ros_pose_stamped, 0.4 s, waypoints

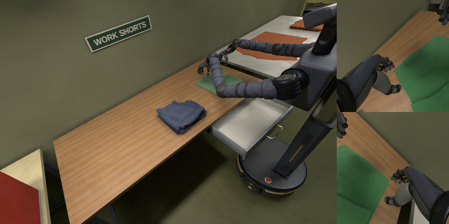R 709 -139 257, -1 0 -100, 99 10 -1, 55, tips 15 12 125, 21 82 126, 4 82 126, -13 82 122, -28 84 109. L 706 93 256, -1 1 -100, -100 10 1, 56, tips 15 -11 125, 21 -82 125, 4 -82 126, -12 -82 122, -27 -84 109. Base. Camera -119 998 1013, 63 -35 -69, -61 -78 -16
right_pose: {position: {x: 0.7086, y: -0.1391, z: 0.2569}, orientation: {x: -0.670, y: -0.743, z: 0.002, w: 0.002}}
right_gripper: {position: 0.0554}
right_thumb: {thumb_x: 0.0147, thumb_y: 0.0118, thumb_z: 0.1246}
right_index: {index_x: 0.0212, index_y: 0.0822, index_z: 0.1257}
right_middle: {middle_x: 0.0043, middle_y: 0.0822, middle_z: 0.1255}
right_ring: {ring_x: -0.0126, ring_y: 0.0824, ring_z: 0.1218}
right_little: {little_x: -0.0278, little_y: 0.0843, little_z: 0.1091}
left_pose: {position: {x: 0.7064, y: 0.0934, z: 0.2562}, orientation: {x: -0.672, y: 0.741, z: 0.005, w: 0.000}}
left_gripper: {position: 0.0556}
left_thumb: {thumb_x: 0.0151, thumb_y: -0.0114, thumb_z: 0.1246}
left_index: {index_x: 0.0212, index_y: -0.0820, index_z: 0.1253}
left_middle: {middle_x: 0.0043, middle_y: -0.0820, middle_z: 0.1255}
left_ring: {ring_x: -0.0123, ring_y: -0.0819, ring_z: 0.1220}
left_little: {little_x: -0.0272, little_y: -0.0844, little_z: 0.1094}
base: {forward: 0.0000, left: 0.0000, turn_left: 0.000}

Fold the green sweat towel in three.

right_pose: {position: {x: 0.7674, y: -0.1326, z: 0.1871}, orientation: {x: -0.669, y: -0.744, z: -0.001, w: -0.002}}
right_gripper: {position: 0.0556}
right_thumb: {thumb_x: 0.0147, thumb_y: 0.0119, thumb_z: 0.1246}
right_index: {index_x: 0.0211, index_y: 0.0826, index_z: 0.1251}
right_middle: {middle_x: 0.0043, middle_y: 0.0821, middle_z: 0.1256}
right_ring: {ring_x: -0.0124, ring_y: 0.0819, ring_z: 0.1217}
right_little: {little_x: -0.0272, little_y: 0.0846, little_z: 0.1097}
left_pose: {position: {x: 0.7658, y: 0.1014, z: 0.1869}, orientation: {x: -0.672, y: 0.741, z: 0.001, w: 0.001}}
left_gripper: {position: 0.0557}
left_thumb: {thumb_x: 0.0152, thumb_y: -0.0115, thumb_z: 0.1246}
left_index: {index_x: 0.0209, index_y: -0.0824, index_z: 0.1256}
left_middle: {middle_x: 0.0046, middle_y: -0.0819, middle_z: 0.1253}
left_ring: {ring_x: -0.0122, ring_y: -0.0821, ring_z: 0.1220}
left_little: {little_x: -0.0273, little_y: -0.0845, little_z: 0.1094}
base: {forward: -0.0001, left: 0.0000, turn_left: 0.000}
